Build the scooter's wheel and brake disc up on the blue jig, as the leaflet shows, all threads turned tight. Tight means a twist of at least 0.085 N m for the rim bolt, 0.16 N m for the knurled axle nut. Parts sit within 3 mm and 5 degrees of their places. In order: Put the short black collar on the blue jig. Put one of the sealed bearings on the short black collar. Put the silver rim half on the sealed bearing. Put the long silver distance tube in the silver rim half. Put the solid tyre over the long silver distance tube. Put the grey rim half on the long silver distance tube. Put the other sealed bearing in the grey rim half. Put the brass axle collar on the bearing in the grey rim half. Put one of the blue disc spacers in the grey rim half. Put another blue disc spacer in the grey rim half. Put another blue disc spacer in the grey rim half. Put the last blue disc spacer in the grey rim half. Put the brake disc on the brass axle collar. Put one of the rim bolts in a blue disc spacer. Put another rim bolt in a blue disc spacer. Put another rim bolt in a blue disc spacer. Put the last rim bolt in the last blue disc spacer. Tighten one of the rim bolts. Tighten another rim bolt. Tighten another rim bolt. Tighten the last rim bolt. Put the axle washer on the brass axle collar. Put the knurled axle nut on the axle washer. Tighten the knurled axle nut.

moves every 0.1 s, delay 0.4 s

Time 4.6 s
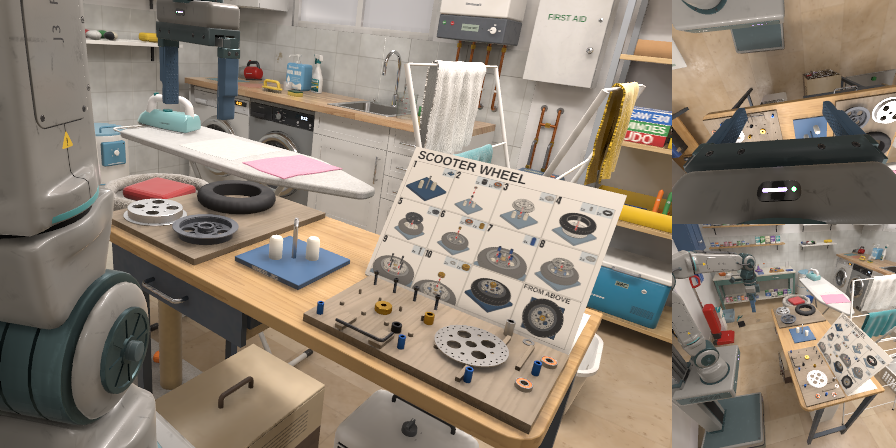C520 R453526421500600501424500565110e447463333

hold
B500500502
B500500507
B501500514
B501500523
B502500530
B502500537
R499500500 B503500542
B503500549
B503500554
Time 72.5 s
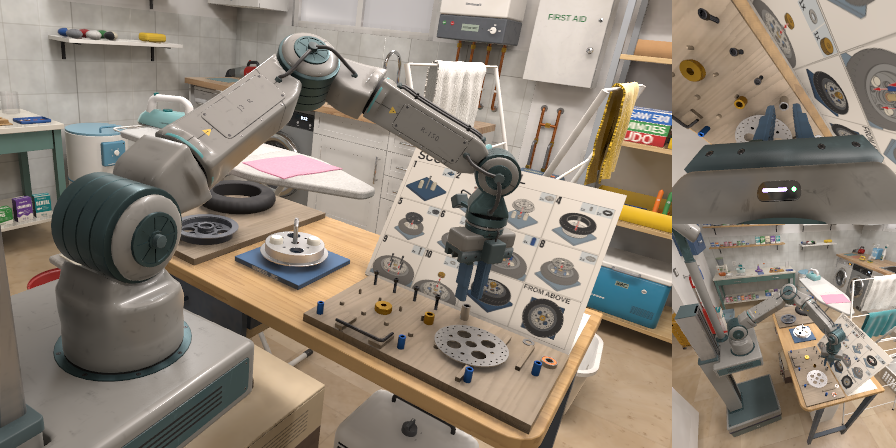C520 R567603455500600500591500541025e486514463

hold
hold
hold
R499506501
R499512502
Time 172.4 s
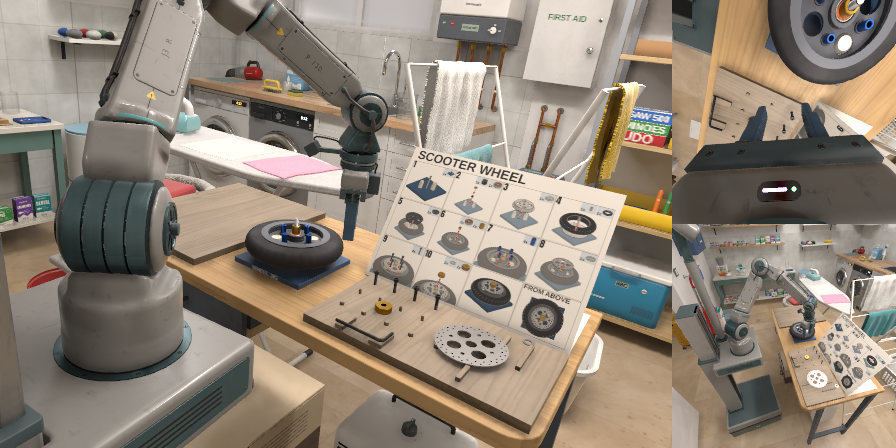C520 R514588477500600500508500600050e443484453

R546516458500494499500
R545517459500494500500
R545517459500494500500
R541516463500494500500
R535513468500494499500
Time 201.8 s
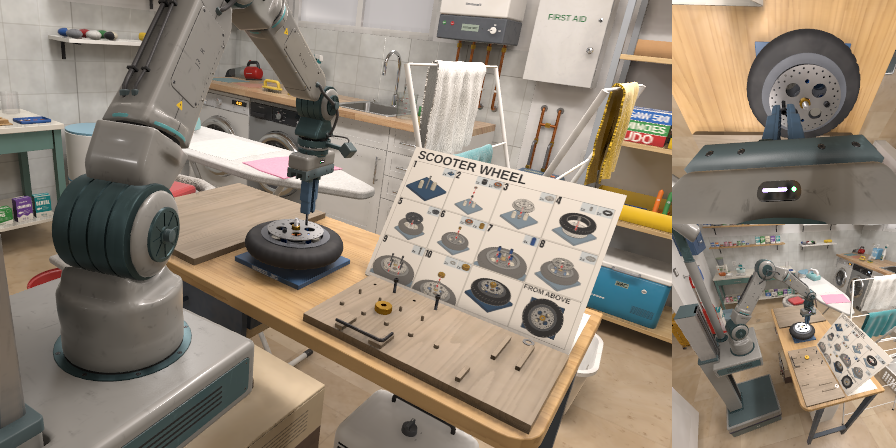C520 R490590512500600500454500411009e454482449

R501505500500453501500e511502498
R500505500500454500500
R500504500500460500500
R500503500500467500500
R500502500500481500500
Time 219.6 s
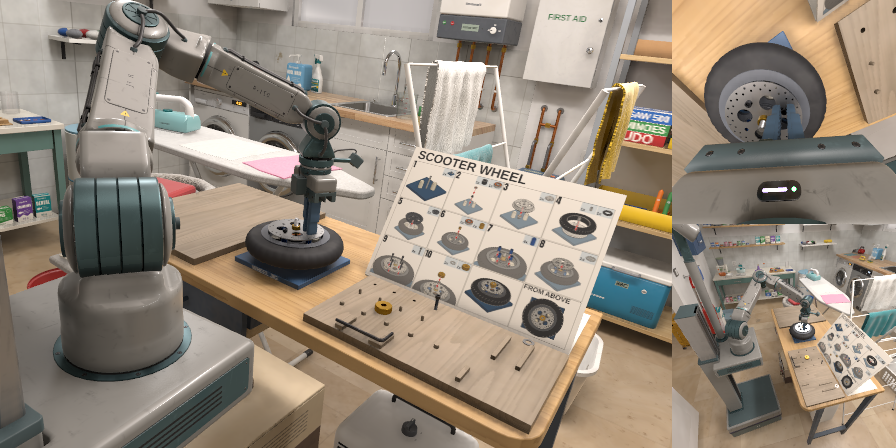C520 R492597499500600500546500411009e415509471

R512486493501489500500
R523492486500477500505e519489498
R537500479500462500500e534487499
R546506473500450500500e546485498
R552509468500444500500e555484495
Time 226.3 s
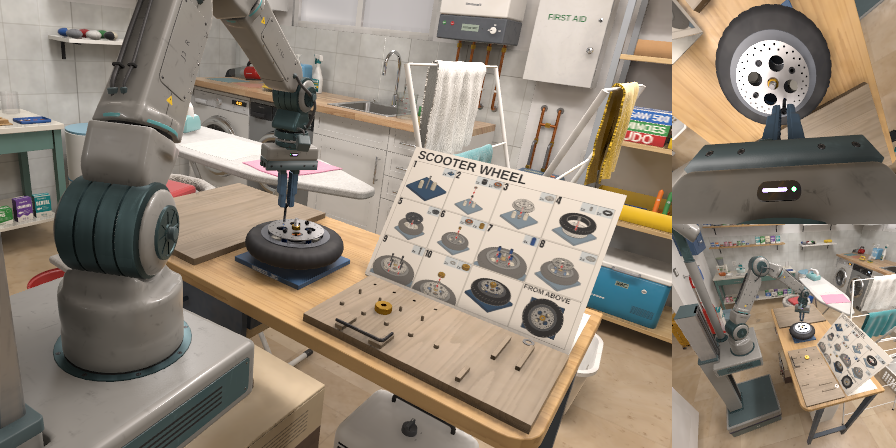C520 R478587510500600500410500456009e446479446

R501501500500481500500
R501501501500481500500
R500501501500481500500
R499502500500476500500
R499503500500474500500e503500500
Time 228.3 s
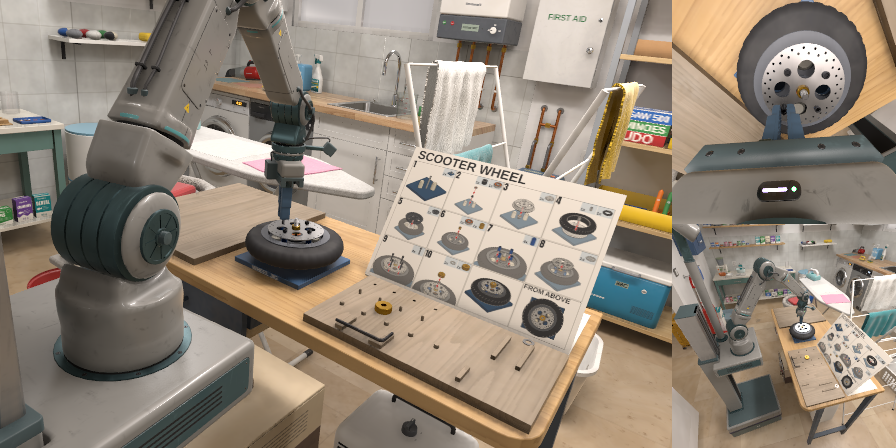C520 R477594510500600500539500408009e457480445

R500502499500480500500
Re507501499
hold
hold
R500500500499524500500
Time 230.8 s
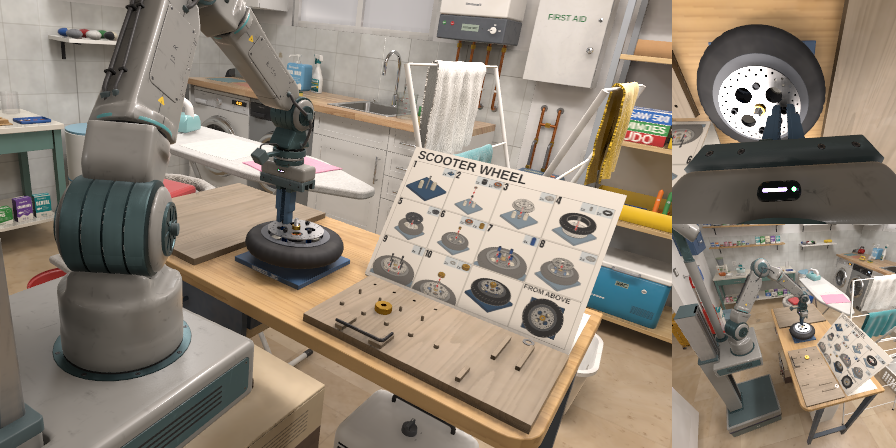C520 R478596510500600499421500561009e439484454

R502501499500559499500
R502501499500559499500
R501501499500560499500
R501501499500560499500e478515510
R501501499500559499500
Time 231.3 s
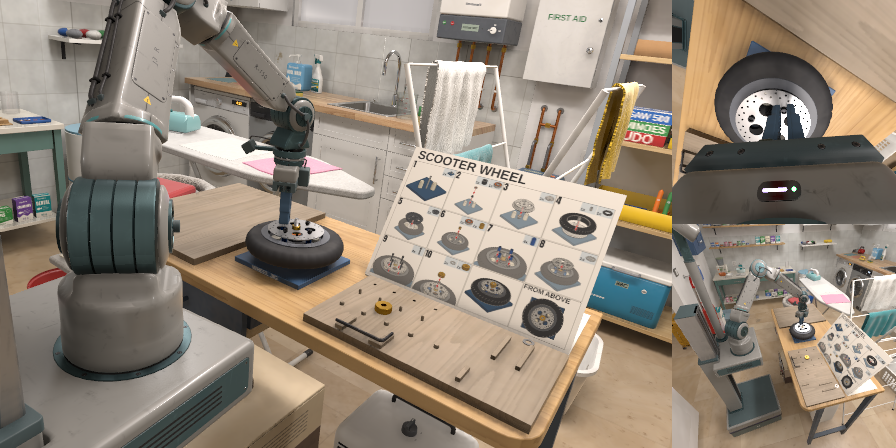C520 R478596510500600500514500599009e429488458

R501501499500559499500
R500501499500559499500
R500501499500559500500e480521510
R500501500499559500500
R500501500499560500500
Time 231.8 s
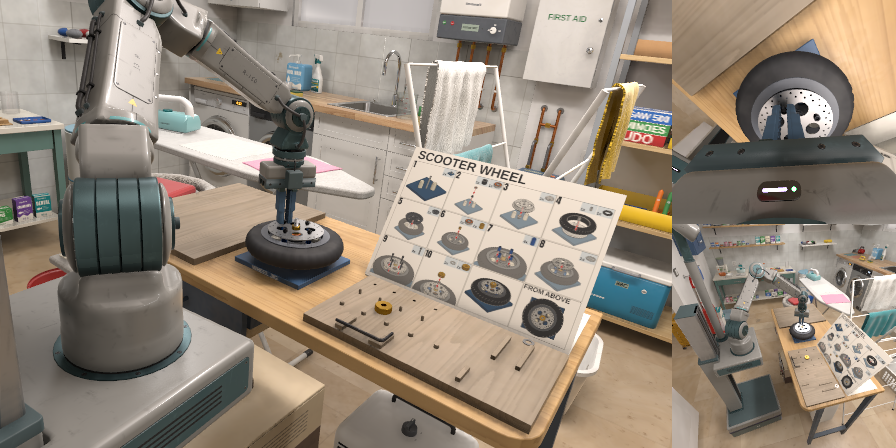C520 R478596510500600500593500536009e419495462

R499501500499556499500
R500501500500536499500
hold
R500500500500502500500
hold
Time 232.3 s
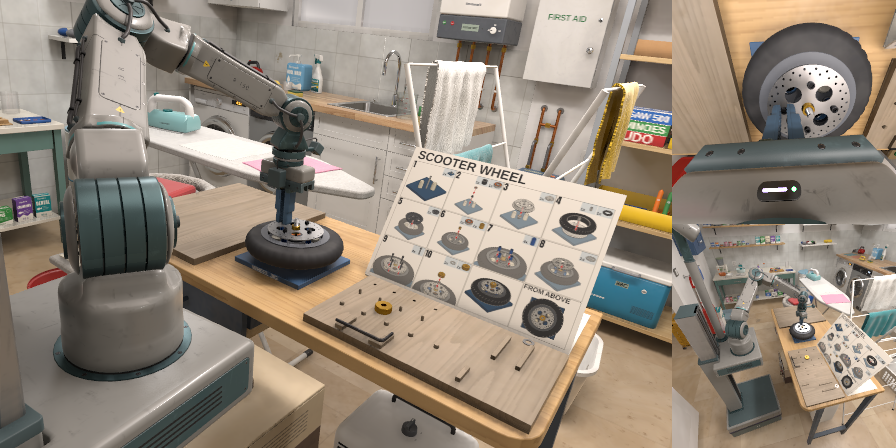C520 R477597510499600500577501437009e410505467

hold
R500500500500500500510
R500500500500500500507
hold
hold
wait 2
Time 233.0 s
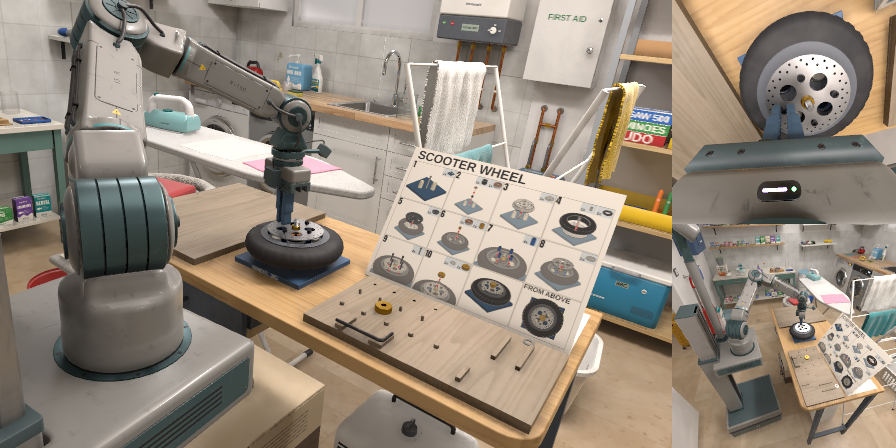C520 R477597510500600500562500422009e407507468

R500500500500496500500
R500500500500476500500
R501500500500455500500e510487495
R501500499500443500500
R500500500500441500500
R500499500500441500500
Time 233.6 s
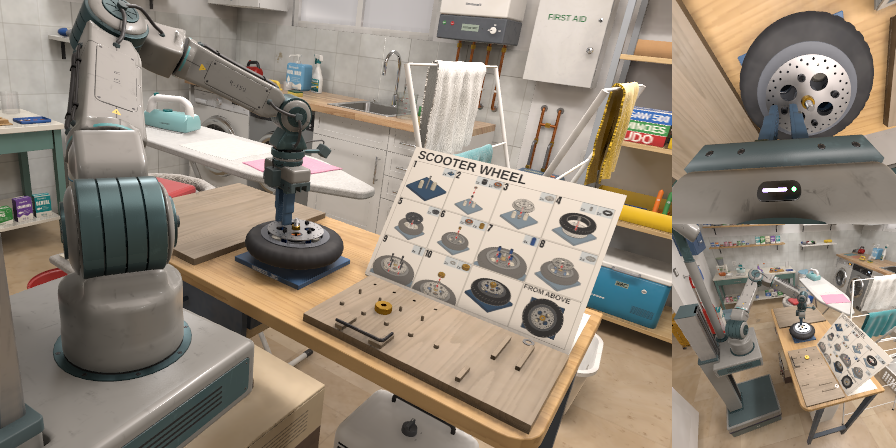C520 R477597510500600500564500423016e407507468

R500499500500440501500e517484492
R500500499500440501500
R500500500500441500500
R500499500500441500500
R500499500500441500500
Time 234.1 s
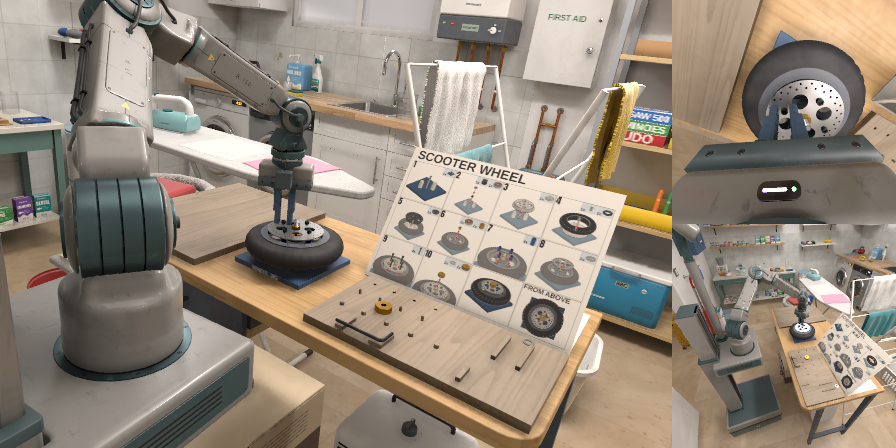C520 R477597510500600500600500505016e414499464

R501500500500441500500e519488492
R500500500500441501500
R500500500500441501500
R500499500500441500500
R500500499500441500500e517492493
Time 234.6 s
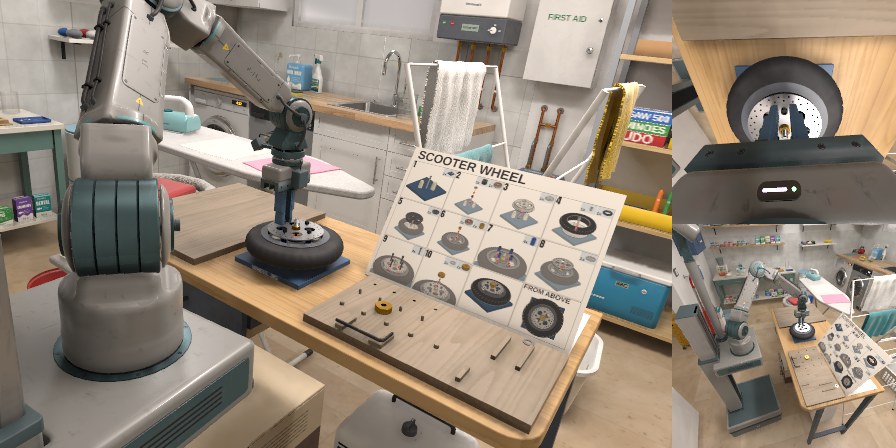C520 R477597510500600500544500590016e424491459

R500500500500441501500
R500500500500440501500
R501499500500440500500
R500499499500441500500
R500500500500441500500e515496494
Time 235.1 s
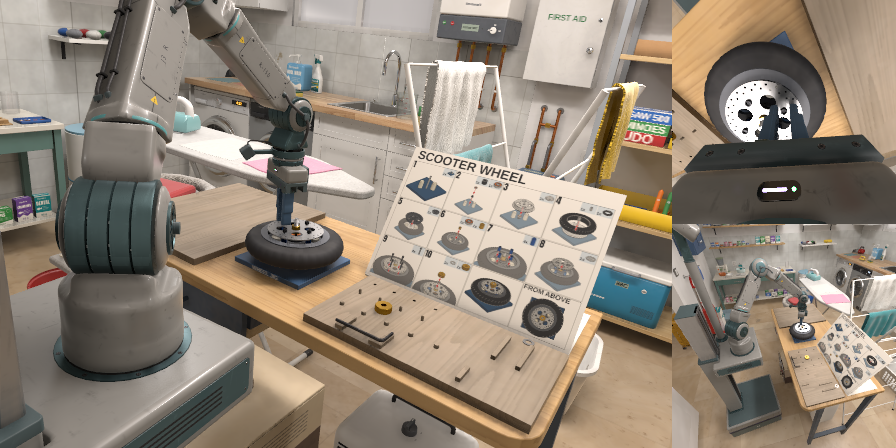C520 R477597510500600500443500582016e434485455

R500500500500441501500
R500500500500441501500
R500499500500441500500
R500500499500441500500
R500500500500441501500e515498494
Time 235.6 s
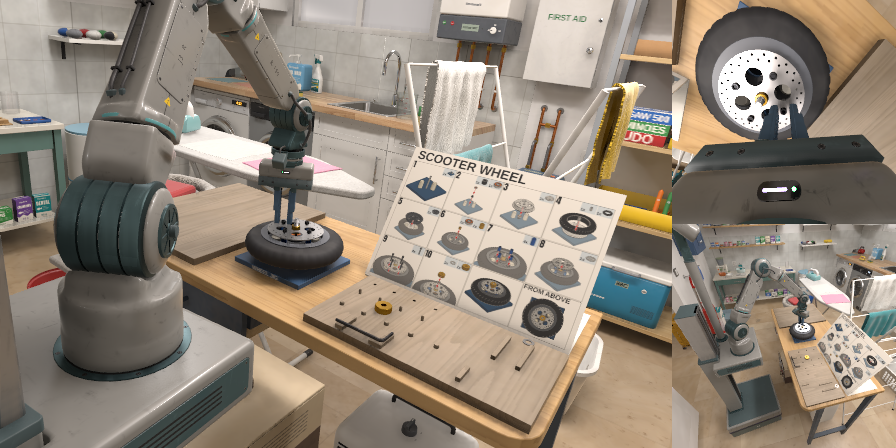C520 R477596510500600500400500490016e444482451

R500500500500441501500
R500500500501441501500
R500500500501441500500
R501499500500441500500
R500499500500441500500
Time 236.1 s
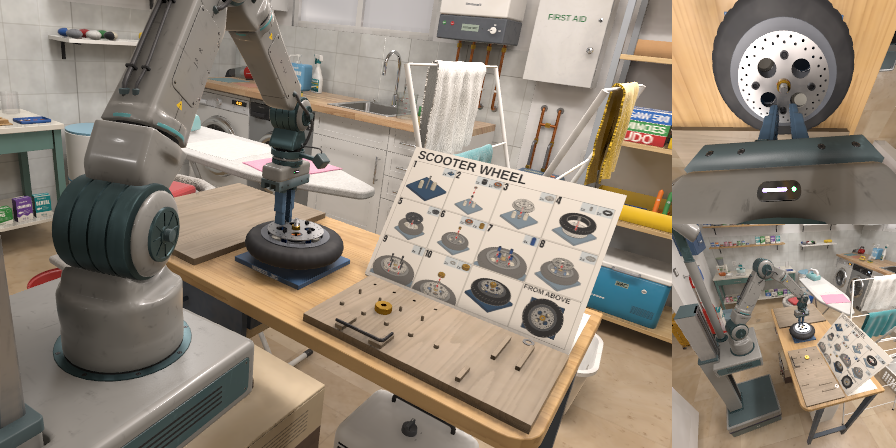C520 R477596510500600500460500409016e452481448

R500500500500441501500e514501495
R500500499500444501500e519502494
R500500500500464500500
R501500500500486500500
hold
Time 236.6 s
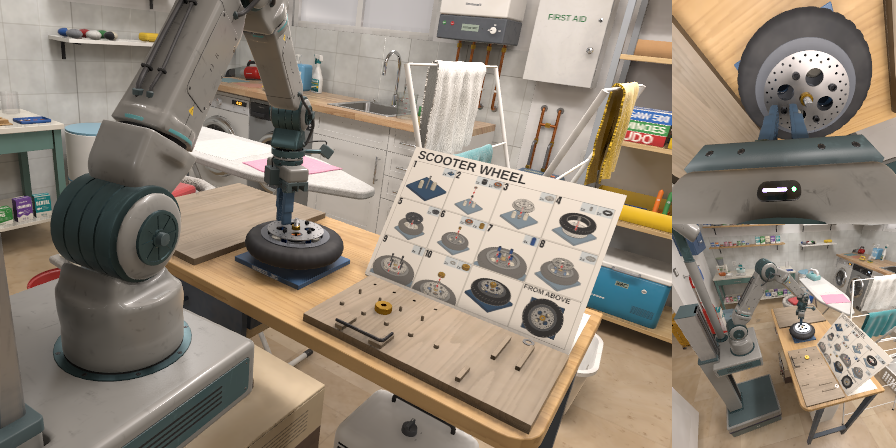C520 R477596510500600500560500420016e461481445

R499500500
hold
R499500500e505501498
R499500501500500500485e506501498
hold
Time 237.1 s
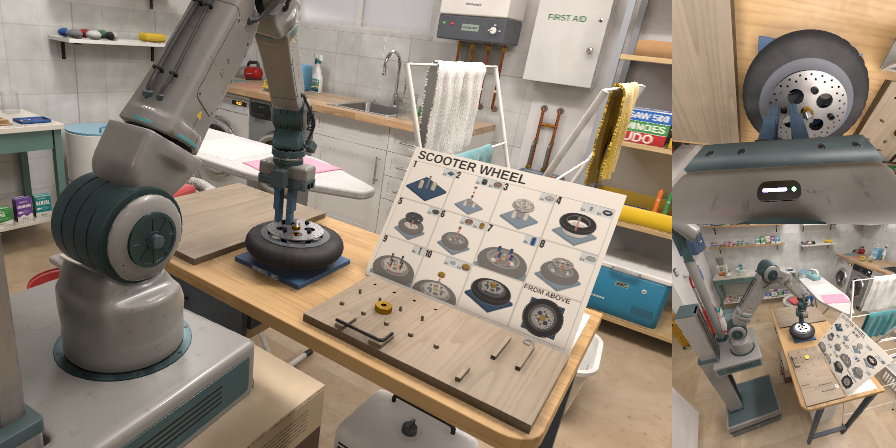C520 R477596510500600500593500462016e466482443

hold
hold
R500500501501504500500
R500500501501524500500
R499500501500545500500
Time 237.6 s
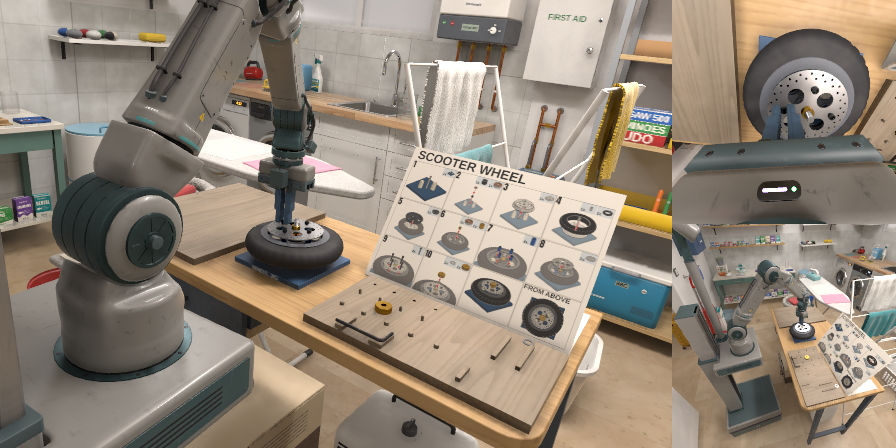C520 R477596510500600499592500462009e468482443

R499500501500556500500
R499500501500559500500
R500500501500560500500
R500500501500559500500
R500500500500559500500
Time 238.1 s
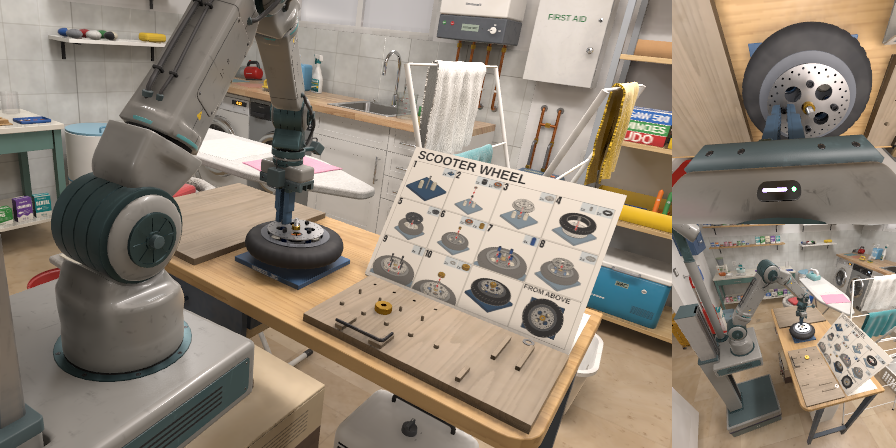C520 R477596510500600500576500434009e465482443

R499500500500559499500e480500507
R499500500499559500500
R499500500499559500500
R500500500500559500500
R500500500500559500500
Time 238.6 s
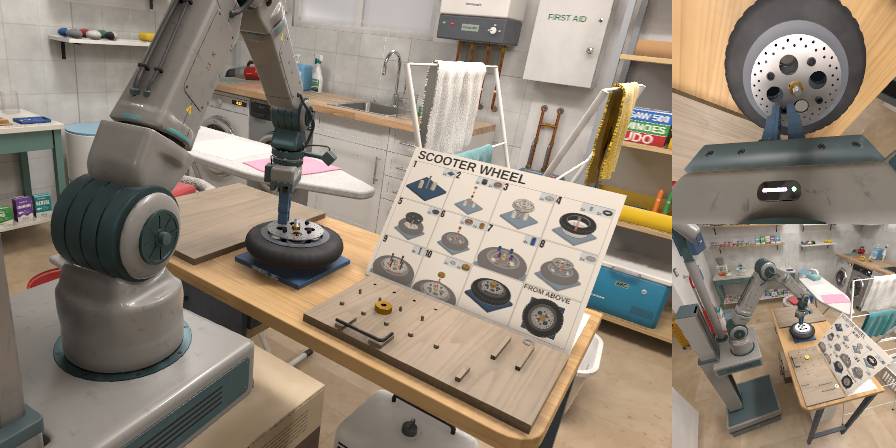C520 R477596510500600500480500402009e458481446

R499500500499559500500e481503507
R499500500499559500500
R499500500500559500500
R499500500500559500500
R499500500500559500500
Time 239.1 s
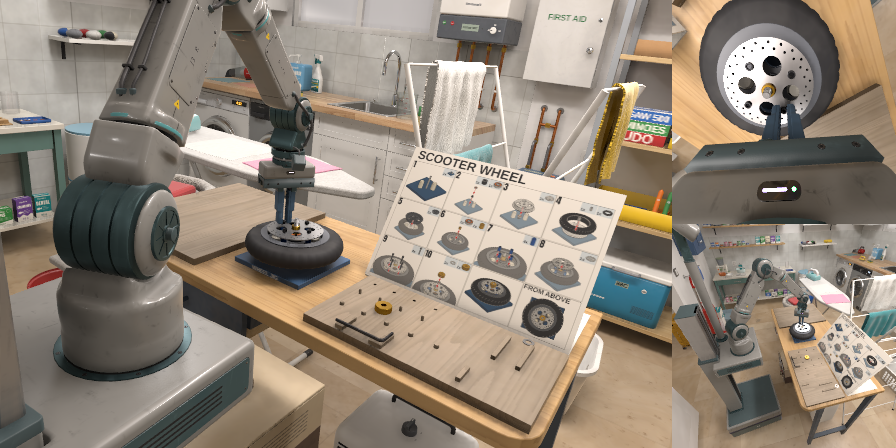C520 R477596510500600501405500469009e449481449

R499500500500559500500e480506508
R499500500500559500500
R499500500500559500500
R499500500500559500500
R499500500500559500500
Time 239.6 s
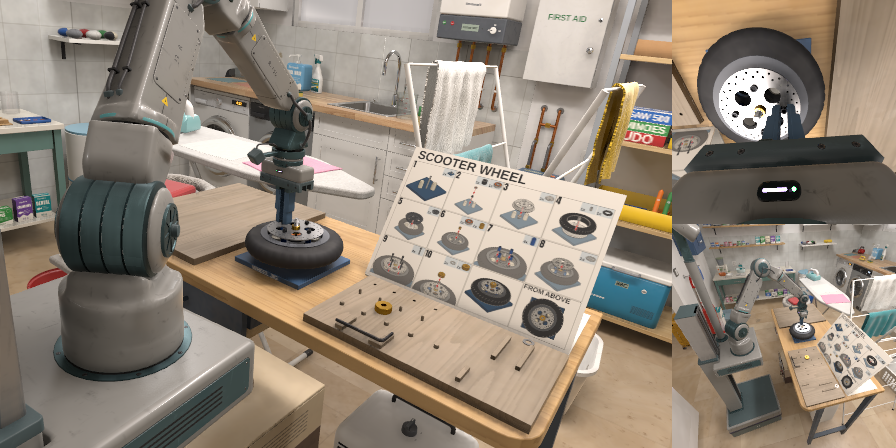C520 R477596510500600500426500568009e440483453

R499500500500559500500e479512509
R499500501500559500500
R499500501500559500500
R499500501500559500500
R499500501500559500500
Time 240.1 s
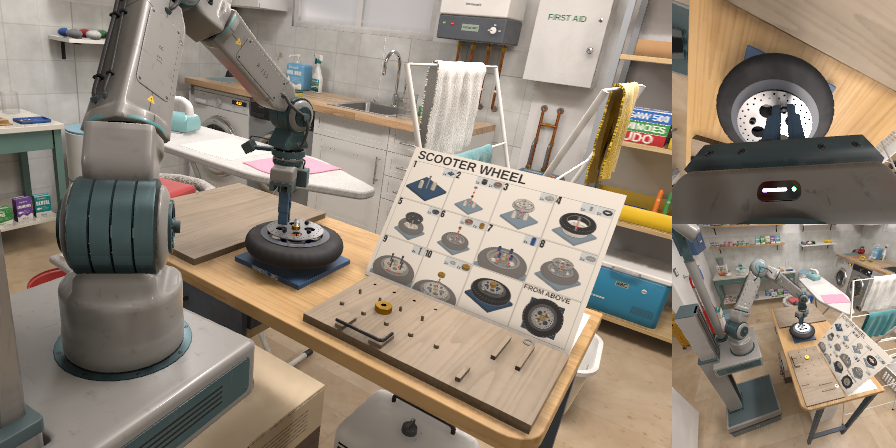C520 R477597510500600500523500597009e430487457

R499500501500559500500e479516510
R499500501500559500500
R499500501500559500500
R499500501500559500500
R499500501500555500500
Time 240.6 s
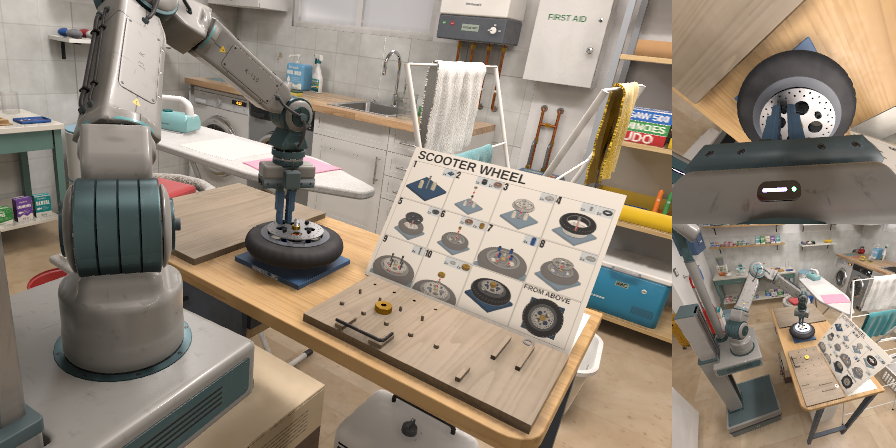C520 R477597510500600500596500528009e420494461

R499500501500535500500e489513505
R500500501500514500500
hold
hold
R500500500500499500510
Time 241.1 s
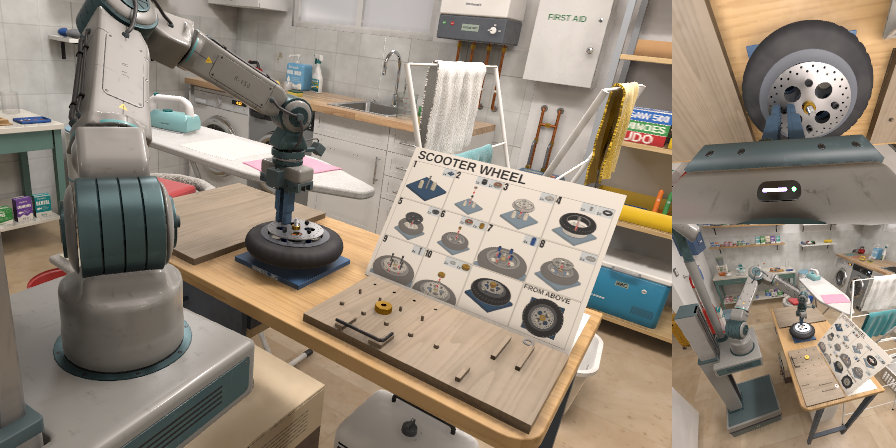C520 R477597510500600500573500431009e411503466

R500500500500499500506
hold
hold
R500500500500496500500
R500500500500476500500
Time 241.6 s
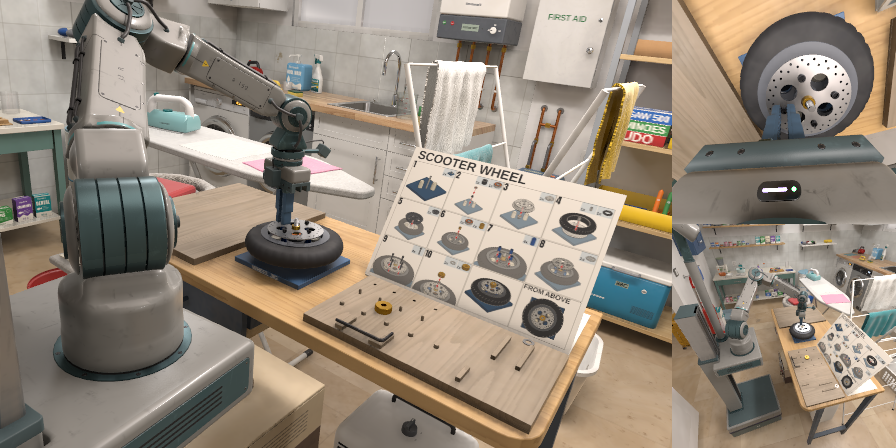C520 R477597510500600500563500423010e409505467

R500500500500455500500
R501500499500443501500
R500500500500440501500e518483492
R500499500500440500500
R500499500500440500500
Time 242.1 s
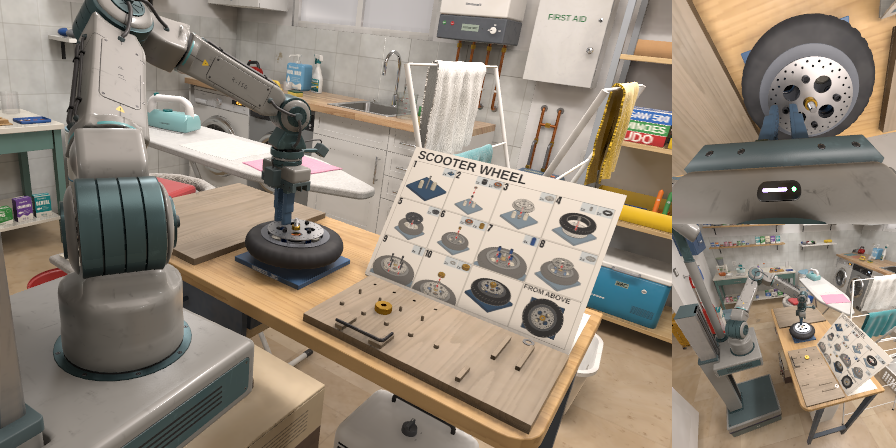C520 R477597511500600500573500432015e410503466

R501500499500441501500
R501500500500441501500
R500500500501440500500e518487491
R499499500501440500500
R500500499500440500500
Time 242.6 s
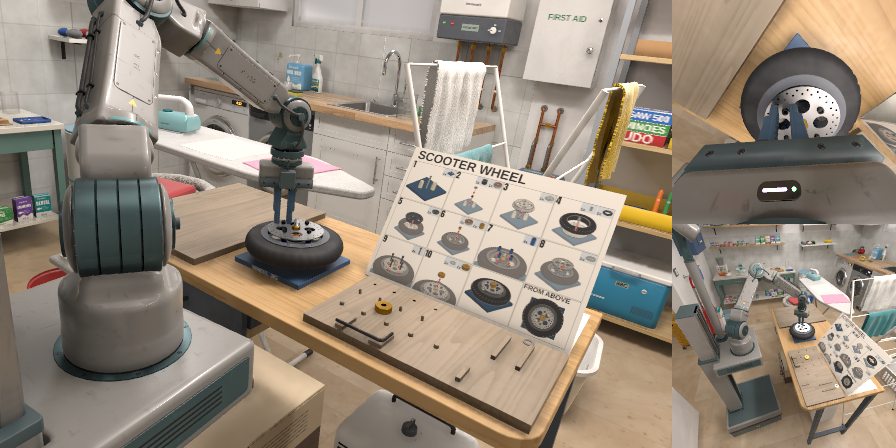C520 R477597510500600500596500529015e419494461

R501500500500441500500
R500500500500441501500
R500499500500440501500
R500499500500440500500e516494494
R500500500500440500500
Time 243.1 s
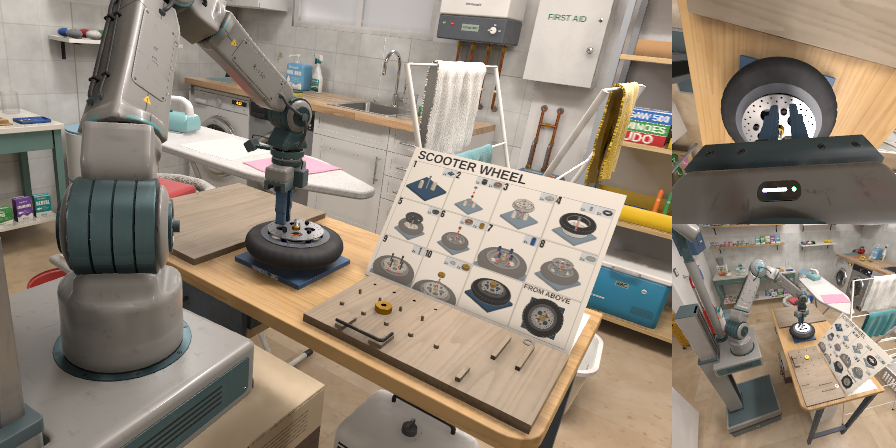C520 R477597510500600500521500598015e430487457

R499500499500441500500
R501499500500441500500
R501500500500440500500
R500500500500440500500
R500500500500441501500
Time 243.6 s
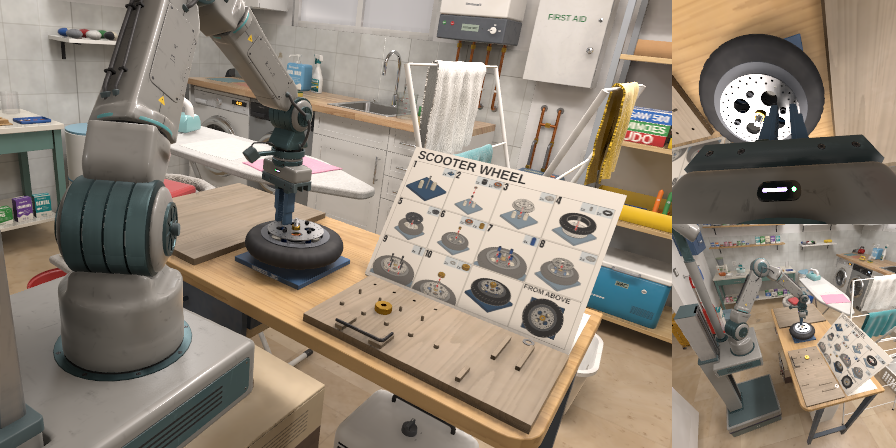C520 R477597510500600500424500565015e439484453

R500499499500441501500e515498495
R500500500500440500500
R499500500500440500500
R500500500500440500500
R501500500501441501500
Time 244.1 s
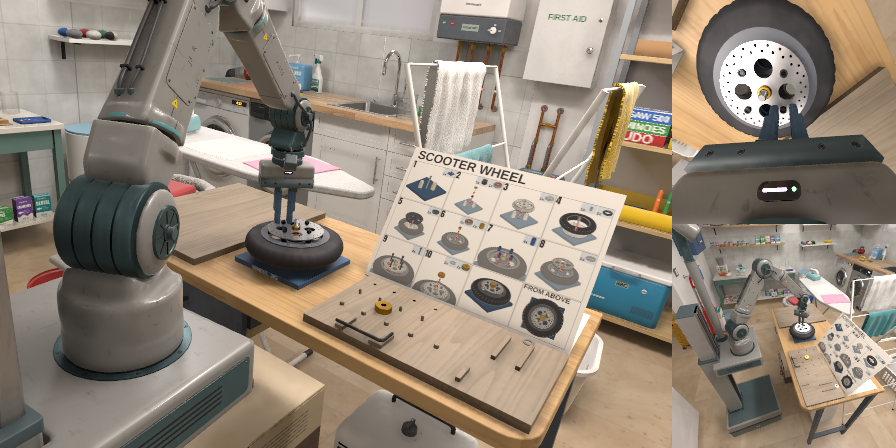C520 R477596510500600500406500465015e449482449

R500500500501441501500
R500500500500441500500
R500500500500440500500e513501495
R500500500500440500500
R500500499500440500500
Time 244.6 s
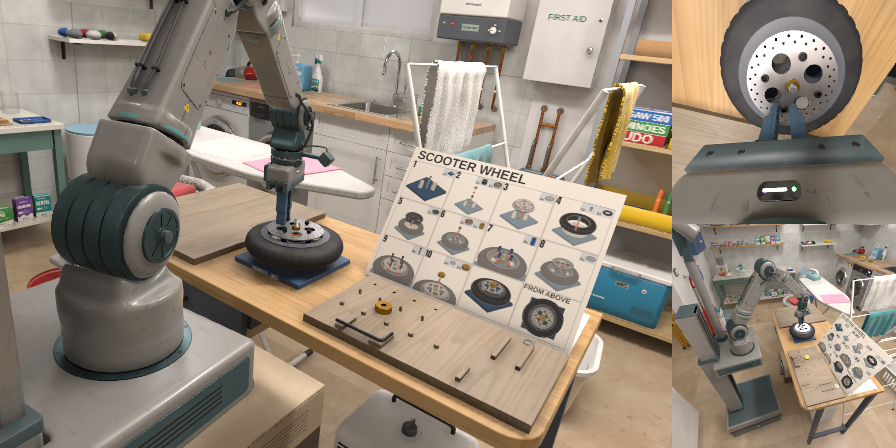C520 R477597511500600500485500401015e457481446

R500500499500444501500e523504493
R500500500500464501500
hold
hold
hold
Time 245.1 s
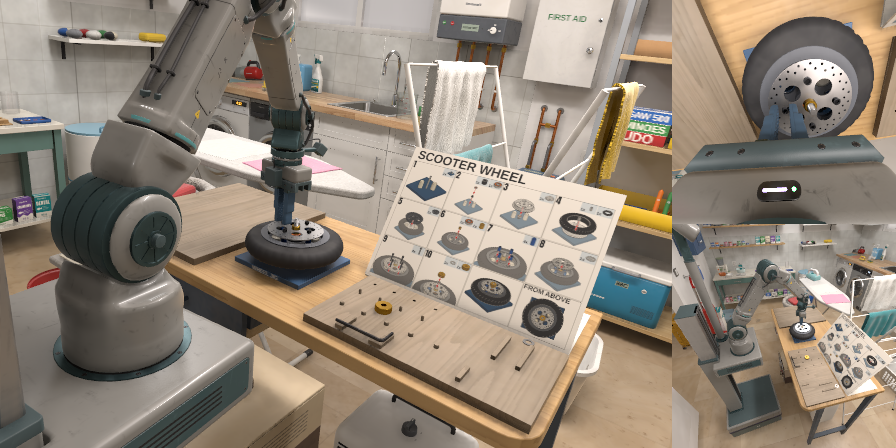C520 R477596510500600500580500440015e465482444

R501500500500500500485
hold
hold
hold
R500500500500504500500
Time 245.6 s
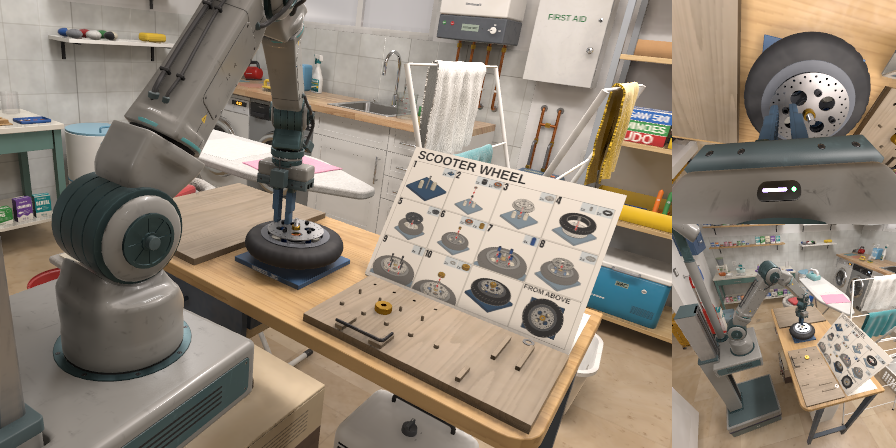C520 R477596510500600500595500467015e470483442

R500499500500524500500
R500499500500545500500
R499499500500557500500
R499499500500559499500
R499499500500559499500
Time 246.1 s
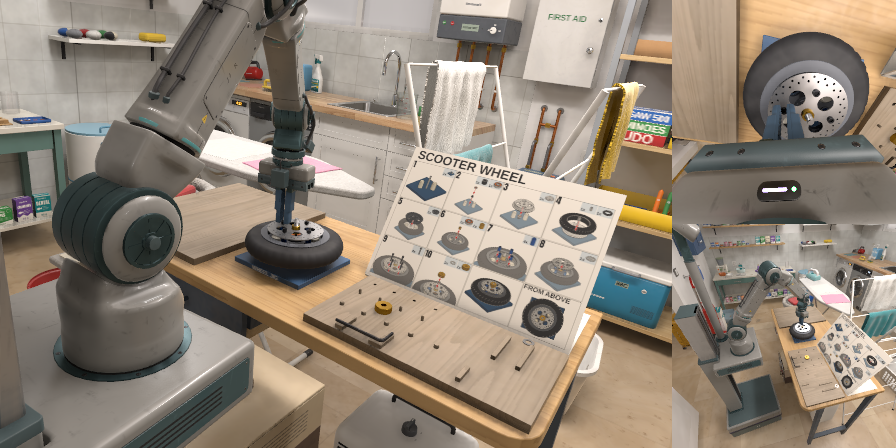C520 R477596510500600500594500466008e470483442

R499499500500559500500
R499499500500559500500
R499500500500559500500
R499500501500560500500
R499500501500560500500
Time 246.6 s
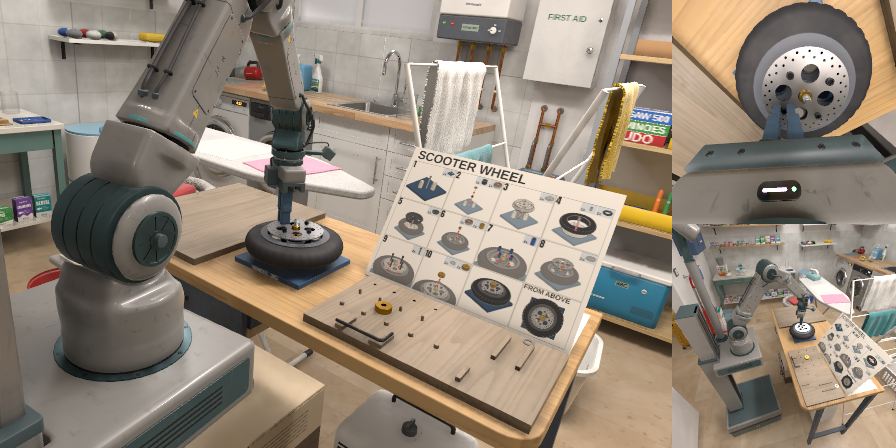C520 R477596510500600500528500404008e462481444

R499500501500559500500
R499500501500559500500
R499500501500559500500e481502507
R500500501500559500500
R500500501500559500500
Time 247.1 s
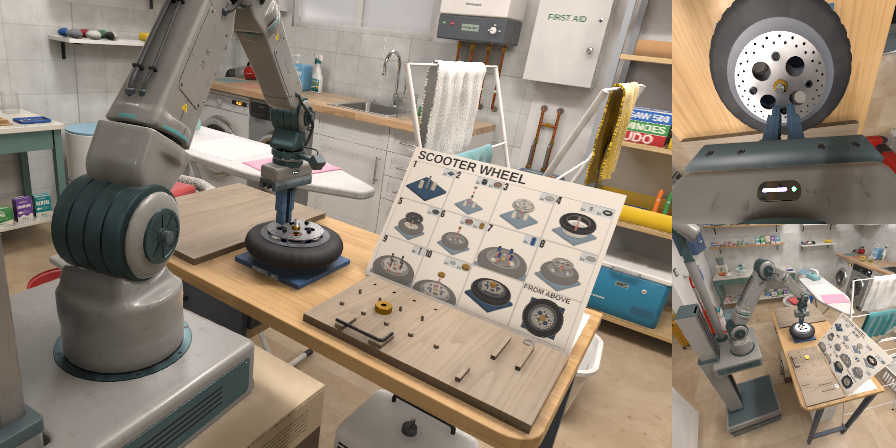C520 R477596510500600500430500429008e454481447

R500499501500560500500
R500500501500560500500
R499500501500559500500
R499500500500559500500e479506508
R499500500500559500500
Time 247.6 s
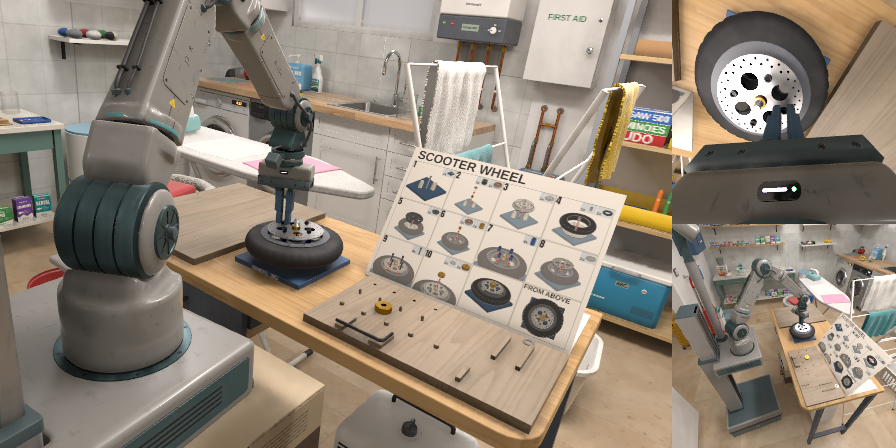C520 R477597510500600500403500526008e446482450

R500500500500559500500
R500500501500559500500
R500500501500559500500
R500500500500559499500
R500500500500559499500
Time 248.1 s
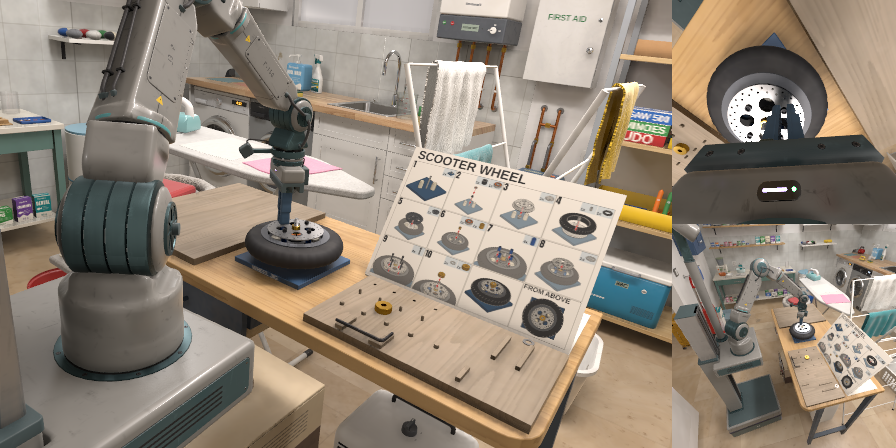C520 R477597510500600500476500597008e436485454

R500500500500560500500e478513509
R500500500500560500500
R500500500500559500500
R500500500499559500500
R500500500499559500500
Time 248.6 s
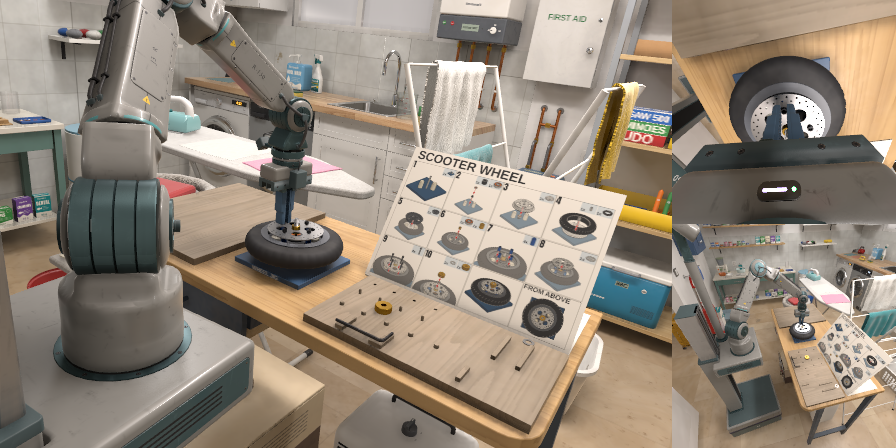C520 R477597510500600500573500569008e427489458

R499500500500559499500e479519509
R499500500500555499500
R499499500500536500500
hold
R499499500500502500500
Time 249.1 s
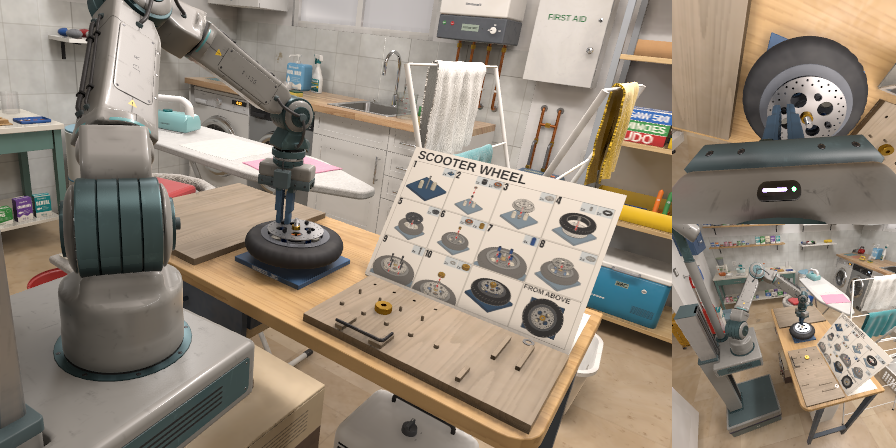C520 R477597510499600500595501470008e417497463

hold
hold
R499499500500499500510
R499499501500499500507
R500500500
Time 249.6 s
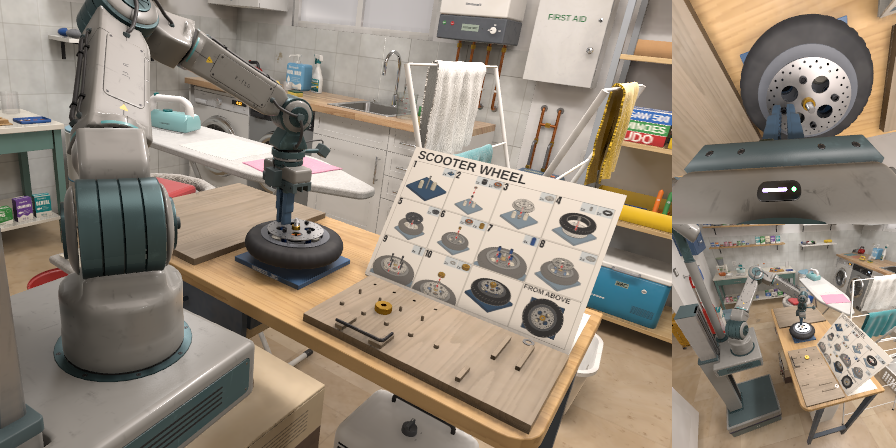C520 R477597510500600500567500425008e412502465

hold
R501501499500496500500
R500500500500476500500
R500500500500455500500
R501499500500443500500
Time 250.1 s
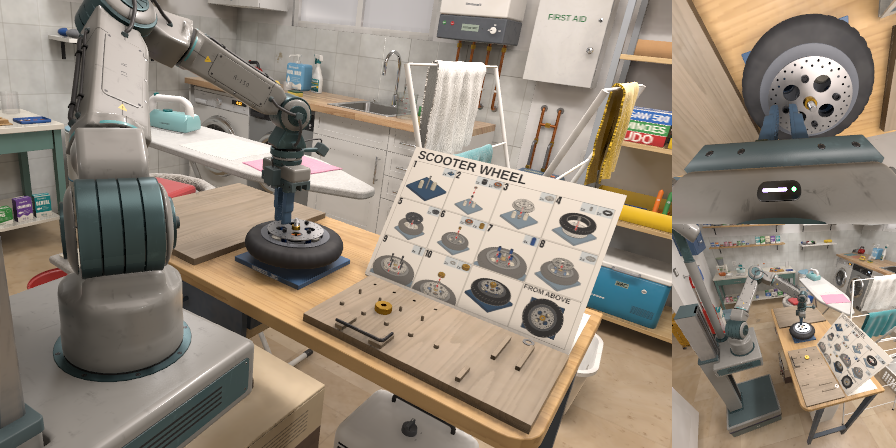C520 R477596511500600500567500426015e411501465

R501499499500441500500e517484492
R500499500500440500500
R499500500500440500500
R500500500500440501500
R500500499500441501500
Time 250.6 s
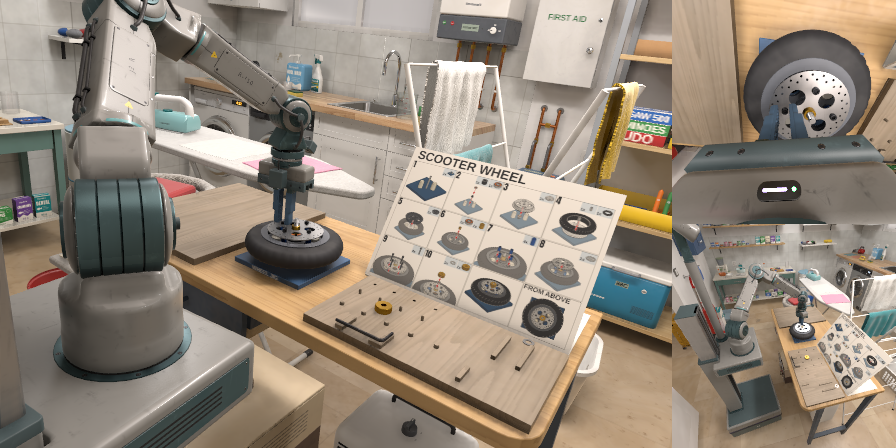C520 R477597511500600500595500470015e416497463

R501499500500441500500
R500499500500440500500
R500500500500440500500e517492493
R500500500500441500500
R500500499500441500500
